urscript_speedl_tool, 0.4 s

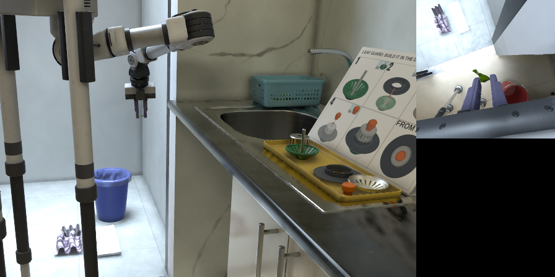R -242 382 1627, 1 98 20, 98 -5 17, 18. Base. Camera 1196, 1 28 96, 100 -4 0

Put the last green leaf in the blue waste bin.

speedl(in_tool([0.107, -0.066, 0.205, -0.24, 0.00, -0.09]), a=5)
rq_move(220)
set_base([0.000, 0.000, 0.000])
